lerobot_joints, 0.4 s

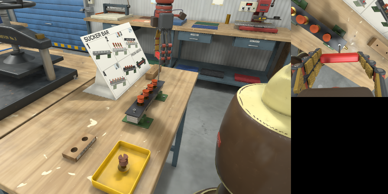R joints 24 0 32 101 0 46 -54, 479 -198 185, 1 0 -100, 50 -87 0, 88. Torso joints 256. Camera 368 554 445, 19 -83 -53, -97 -24 2
{"j1.pos": 24.0, "j2.pos": 0.3, "j3.pos": 31.8, "j4.pos": 101.2, "j5.pos": 0.2, "j6.pos": 46.1, "j7.pos": -53.8, "grip.pos": 67, "t1.pos": 256.1}

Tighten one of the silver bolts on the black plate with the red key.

{"j1.pos": 24.1, "j2.pos": 0.7, "j3.pos": 31.8, "j4.pos": 100.9, "j5.pos": 0.5, "j6.pos": 46.4, "j7.pos": -111.1, "grip.pos": 58, "t1.pos": 256.1}
